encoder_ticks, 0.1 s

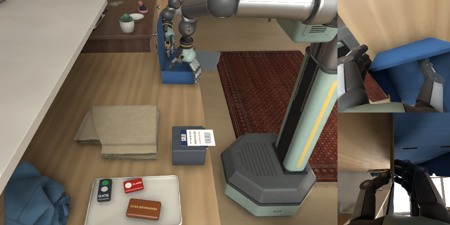R joints 80 50 -112 69 -26 51 -49, 621 -221 54, 5 81 -58, -100 5 -2, 0, tips 0 -8 142, 23 8 145, 0 7 145, -23 6 145. L joints 95 4 -113 85 -67 4 -34, 532 -13 46, 4 0 -100, 90 -44 3, 115, tips 0 67 145, 23 -65 146, 0 -65 147, -23 -65 147. Torso joints 728. Base. Camera 601 1086 721, 0 -77 -64, -100 1 -1
2963,2616,777,2835,1754,2631,1496,0,0,-8,142,23,8,145,0,7,145,-23,6,145,3133,2088,760,3015,1280,2099,1657,115,0,67,145,23,-65,146,0,-65,147,-23,-65,147,728,0,0,2048

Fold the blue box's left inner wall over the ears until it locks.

2959,2611,773,2831,1753,2630,1495,0,0,11,131,23,-6,138,0,-1,141,-23,-1,142,3145,2099,739,3032,1303,2084,1569,115,0,67,145,23,-65,147,0,-65,147,-23,-64,147,727,0,0,2048
